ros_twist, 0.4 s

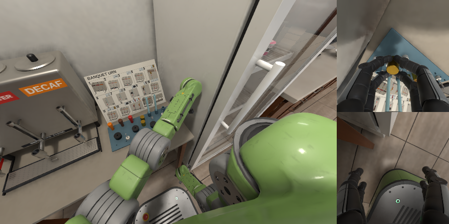R 224 -235 322, -3 -15 -99, -89 -45 9, 126, tips 18 -74 147, 18 74 147, -18 74 147, -18 -74 147. L 507 -245 835, 30 23 -93, -62 79 0, 1, tips 19 9 145, 18 -9 146, -18 -6 145, -18 6 146. Base. Head -26 50. Camera 101 -35 1402, 58 -28 -77, -43 -90 0

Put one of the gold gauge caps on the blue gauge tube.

right_twist: {linear: {x: 0.000, y: 0.000, z: 0.000}, angular: {x: 0.00, y: 0.00, z: 0.00}}
right_gripper: {position: 0.126}
right_thumb: {thumb_x: 0.000, thumb_y: 0.000, thumb_z: 0.000}
right_index: {index_x: 0.000, index_y: 0.000, index_z: 0.000}
right_middle: {middle_x: 0.000, middle_y: 0.000, middle_z: 0.000}
right_ring: {ring_x: 0.000, ring_y: 0.000, ring_z: 0.000}
left_twist: {linear: {x: 0.032, y: 0.073, z: 0.073}, angular: {x: -0.01, y: -0.03, z: -0.05}}
left_gripper: {position: 0.000}
left_thumb: {thumb_x: 0.000, thumb_y: 0.000, thumb_z: 0.000}
left_index: {index_x: 0.000, index_y: 0.000, index_z: 0.000}
left_middle: {middle_x: 0.000, middle_y: 0.000, middle_z: 0.000}
left_ring: {ring_x: 0.000, ring_y: 0.000, ring_z: 0.000}
cmd_vel: {linear: {x: 0.000, y: 0.000}, angular: {z: 0.000}}
head: {pan: 0.00, tilt: 0.00}
